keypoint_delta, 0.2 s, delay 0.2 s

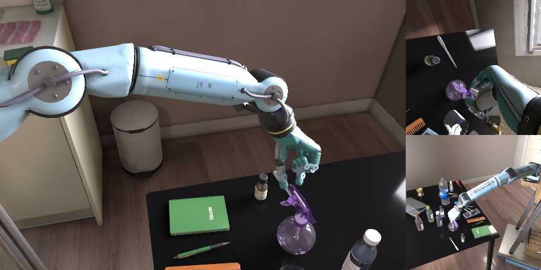R 195 616 526, -2 85 -52, 83 31 47, 18, tips 15 24 124, 15 70 125, 6 44 74, -10 41 66, -22 39 60. Camera 788, -1 67 74, 100 1 0

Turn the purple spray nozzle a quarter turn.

R501510495506503504490497494t500507500i500492500m500500500r500500500l500500500
